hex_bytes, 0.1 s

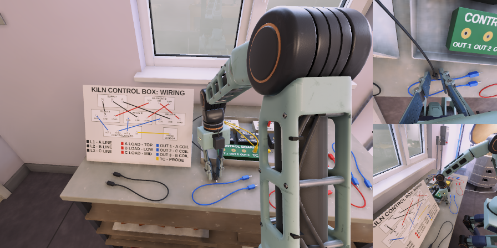R 102 562 406, 8 96 -26, 96 0 29, 26. Base. Camera 588, 0 63 77, 100 0 0

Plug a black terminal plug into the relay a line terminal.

800800800800800800CFB800800800
